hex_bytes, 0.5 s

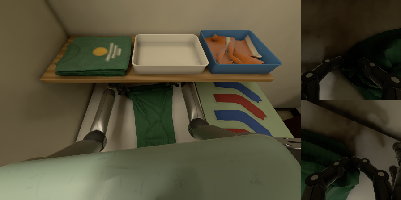R 172 713 599, -13 88 45, 89 -10 45, 0, tips 0 -11 145, 23 77 145, 0 6 147, -23 77 145. L -223 743 545, 6 88 47, 99 0 -12, 25, tips 0 22 145, 23 -102 129, 0 -21 146, -23 -103 129. Base. Head -6 59. Camera 1511, 0 86 52, 100 0 0

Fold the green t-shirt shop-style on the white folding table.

800800800800800800FFF8008008008008008008008008008008008007EF81E80689480584EE6A8007C67FE800800800800852800800800800800800800800800
